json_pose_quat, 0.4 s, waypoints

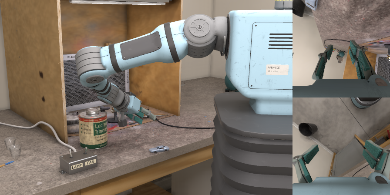R 521 -387 1066, 0 0 -100, 0 100 0, 120. L 388 392 966, 67 -48 -56, 44 87 -21, 49. Camera -885 245 1353, 97 11 -23, 11 -99 0
{"right": {"position": [0.521, -0.387, 1.066], "rotation": [0.000, 0.000, -1.000, 0.000], "gripper": 0.120}, "left": {"position": [0.388, 0.392, 0.966], "rotation": [0.424, 0.156, 0.870, -0.199], "gripper": 0.049}}

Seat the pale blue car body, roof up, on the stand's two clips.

{"left": {"position": [0.326, 0.356, 0.933], "rotation": [0.404, 0.441, 0.788, -0.148]}}
